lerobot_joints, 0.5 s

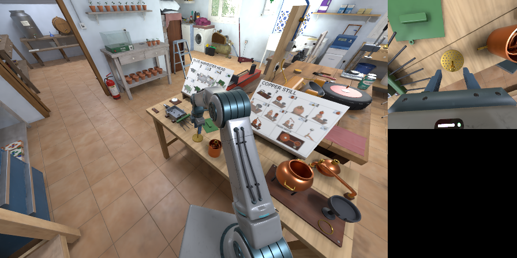R joints -27 44 -1 79 0 57 82, 602 267 91, 0 -1 -100, -83 -56 0, 50. Torso joints 455. Base. Camera 3 167 690, 70 15 -70, 21 -98 0
{"j1.pos": -27.2, "j2.pos": 43.9, "j3.pos": -1.2, "j4.pos": 79.1, "j5.pos": 0.4, "j6.pos": 57.1, "j7.pos": 82.4, "grip.pos": 45, "t1.pos": 455.0, "forward.pos": 0.0, "left.pos": 0.0, "turn_left.pos": 0.0}

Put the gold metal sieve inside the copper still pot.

{"j1.pos": -26.8, "j2.pos": 45.8, "j3.pos": -1.1, "j4.pos": 80.2, "j5.pos": 0.7, "j6.pos": 54.1, "j7.pos": 81.7, "grip.pos": 45, "t1.pos": 455.0, "forward.pos": 0.0, "left.pos": 0.0, "turn_left.pos": 0.0}
